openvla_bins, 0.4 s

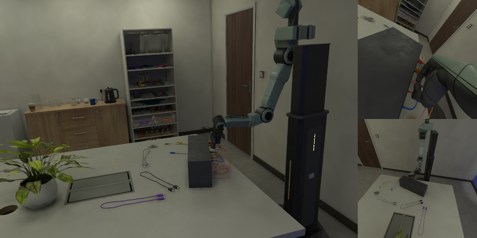R 243 207 1916, -4 96 26, 12 -26 96, 0, tips 22 44 129, 25 65 131, 8 54 76, -13 52 68. Base. Camera 1574, -5 -96 -26

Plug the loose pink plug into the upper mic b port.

124 129 129 128 128 128 0 128 128 128 128 128 128 128 128 128 128 128 128 128 128 128
